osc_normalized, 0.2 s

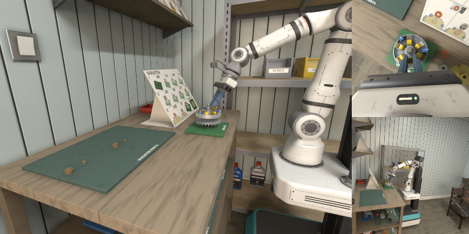R 430 77 955, 42 28 -87, 54 -84 -1, 14. Base. Camera 279 888 1117, 37 -89 -26, -93 -38 -2

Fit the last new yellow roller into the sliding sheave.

[-0.001, 0.001, -0.063, 0.000, 0.000, 0.000, 0.78, 0.000, 0.000, 0.000]
